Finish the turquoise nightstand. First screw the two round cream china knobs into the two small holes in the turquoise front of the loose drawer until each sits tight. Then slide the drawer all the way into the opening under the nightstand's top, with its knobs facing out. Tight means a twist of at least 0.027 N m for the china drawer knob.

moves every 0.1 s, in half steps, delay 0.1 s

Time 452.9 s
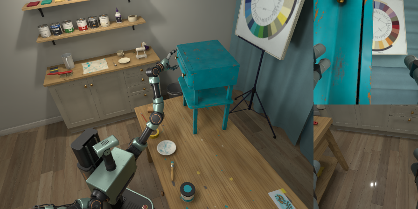C538 R416760312547553429416502446126t500425646i512574647m488574647e321767369 L519680604571499570498400500108t500564646i512437647m488441647e481752529

L417510493
L419512493
L419512493m500499500
L435508492
L455504496
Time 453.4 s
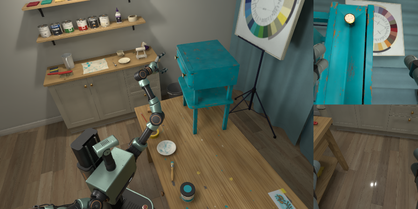C538 R416760312547553429416502446126t500425646i512574647m488574647e321767369 L498684602572499570498400500110t500564646i512437647m488438646e480752527

L477502500
L492502501
hold
hold
hold
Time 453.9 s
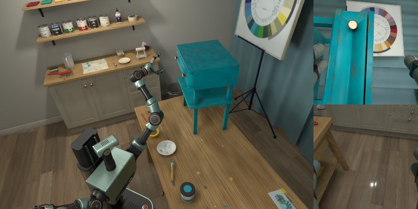C538 R416760312547553429416502446126t500425646i512574647m488574647e321767369 L492684601572499570498400500110t500564646i512437647m488437647e479750526

L499498502
hold
hold
hold
hold
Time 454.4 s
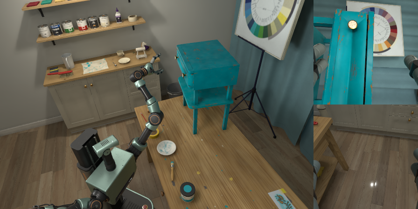C538 R416760312547553429416502446126t500425646i512574647m488574647e321767369 L492684601571499570498400500110t500564646i512437647m488437647e479750526

hold
hold
hold
hold
hold
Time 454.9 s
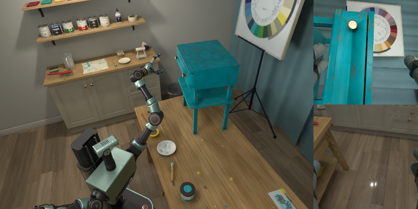C538 R416760312547553429416502446126t500425646i512574647m488574647e321767369 L492684601571499570498400500110t500564646i512437647m488437647e479750526

done
